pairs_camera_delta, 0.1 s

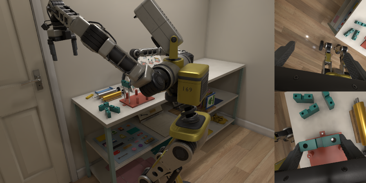R -75 -62 1364, -29 95 10, -63 -27 73, 79. L -340 -171 933, 5 92 38, 52 -35 78, 110. Base. Camera 622, -5 -92 -38

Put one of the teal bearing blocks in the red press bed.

R: position x=+1 y=+1 z=+2 rotation rx=+0.0 ry=-0.5 rz=-0.2 grip=-12 | base forward=+0 left=+0 turn_left=+0.0
